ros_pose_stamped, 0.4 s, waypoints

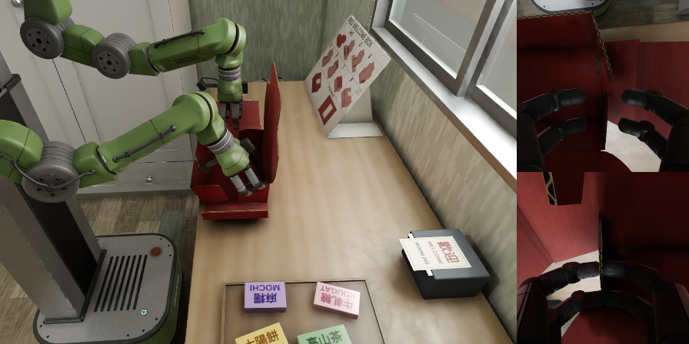R 542 -109 65, 53 0 -85, 1 100 0, 0, tips 18 -8 130, 18 6 130, -18 6 129, -18 -5 129. L 477 135 94, 0 0 -100, 12 99 0, 36, tips 18 26 131, 18 -26 131, -18 -26 131, -18 26 131. Base. Camera 500 -739 646, 5 76 -65, 100 -6 0
right_pose: {position: {x: 0.5417, y: -0.1086, z: 0.0654}, orientation: {x: 0.003, y: 0.961, z: -0.001, w: 0.277}}
right_gripper: {position: 0.0000}
right_thumb: {thumb_x: 0.0182, thumb_y: -0.0082, thumb_z: 0.1298}
right_index: {index_x: 0.0184, index_y: 0.0058, index_z: 0.1300}
right_middle: {middle_x: -0.0184, middle_y: 0.0055, middle_z: 0.1295}
right_ring: {ring_x: -0.0184, ring_y: -0.0050, ring_z: 0.1291}
left_pose: {position: {x: 0.4770, y: 0.1349, z: 0.0939}, orientation: {x: -0.059, y: -0.998, z: -0.001, w: 0.002}}
left_gripper: {position: 0.0360}
left_thumb: {thumb_x: 0.0184, thumb_y: 0.0263, thumb_z: 0.1306}
left_index: {index_x: 0.0184, index_y: -0.0257, index_z: 0.1307}
left_middle: {middle_x: -0.0184, middle_y: -0.0255, middle_z: 0.1308}
left_ring: {ring_x: -0.0184, ring_y: 0.0259, ring_z: 0.1306}
base: {forward: 0.0000, left: 0.0000, turn_left: 0.000}

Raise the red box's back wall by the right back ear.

right_pose: {position: {x: 0.5410, y: -0.1084, z: 0.0604}, orientation: {x: 0.002, y: 0.961, z: 0.000, w: 0.275}}
right_thumb: {thumb_x: 0.0183, thumb_y: 0.0001, thumb_z: 0.1257}
right_index: {index_x: 0.0184, index_y: -0.0090, index_z: 0.1195}
right_middle: {middle_x: -0.0184, middle_y: -0.0087, middle_z: 0.1203}
right_ring: {ring_x: -0.0184, ring_y: 0.0085, ring_z: 0.1209}
left_pose: {position: {x: 0.4774, y: 0.1404, z: 0.0578}, orientation: {x: -0.006, y: -1.000, z: -0.001, w: 0.003}}
left_gripper: {position: 0.0358}
left_thumb: {thumb_x: 0.0184, thumb_y: 0.0262, thumb_z: 0.1306}
left_index: {index_x: 0.0184, index_y: -0.0256, index_z: 0.1310}
left_middle: {middle_x: -0.0184, middle_y: -0.0257, middle_z: 0.1310}
left_ring: {ring_x: -0.0184, ring_y: 0.0258, ring_z: 0.1310}
